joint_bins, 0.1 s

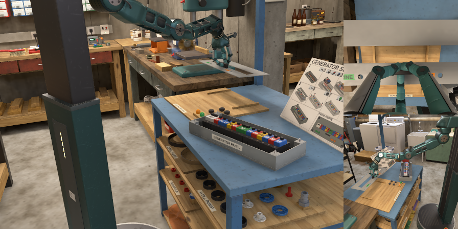R joints 0 59 39 23 -54 131, 765 18 218, 24 -10 -97, -78 -62 -13, 5, tips 0 -5 152, 5 3 152, -18 11 150. Torso joints 744. Base. Camera -604 -1105 576, 62 71 -34, 74 -67 -6

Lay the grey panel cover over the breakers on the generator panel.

128 128 128 128 128 128 53 128 128 128 128 128 128 128 128 128 127 128 128 128
